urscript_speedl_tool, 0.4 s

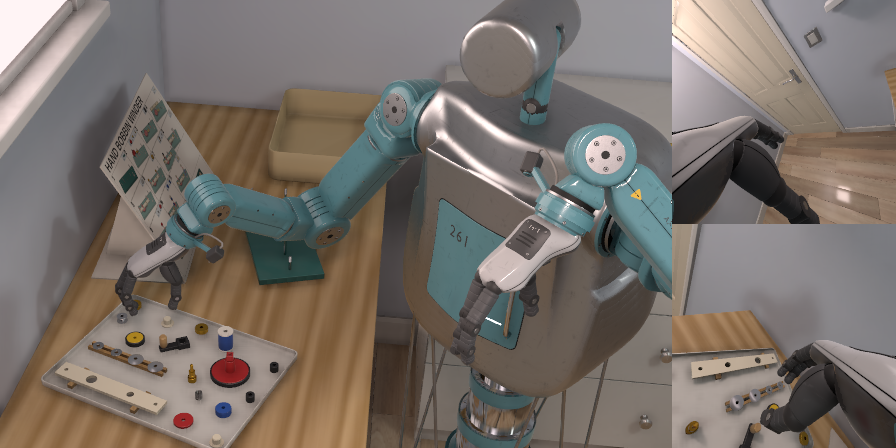R -267 1047 1312, 0 100 -1, -98 0 -18, 51, tips 15 14 125, 24 80 126, 6 79 125. L 215 684 839, 0 100 0, 76 0 65, 96, tips 15 12 123, 21 -106 124, 4 -106 125. Base. Camera 1188, 3 55 83, 100 -5 0

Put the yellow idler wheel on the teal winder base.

speedl(in_tool([-0.132, 0.072, 0.157, 0.00, 0.00, 0.31]), a=5) # right
rq_move(134) # right
set_thumb([0.000, -0.009, 0.000]) # right
set_index([0.000, -0.003, 0.000]) # right
set_middle([0.000, 0.002, 0.000]) # right
speedl(in_tool([0.000, 0.000, 0.000, 0.00, 0.00, 0.00]), a=5) # left
rq_move(0) # left
set_thumb([0.000, 0.000, 0.000]) # left
set_index([0.000, 0.000, 0.000]) # left
set_middle([0.000, 0.000, 0.000]) # left
set_base([0.000, 0.000, 0.000])
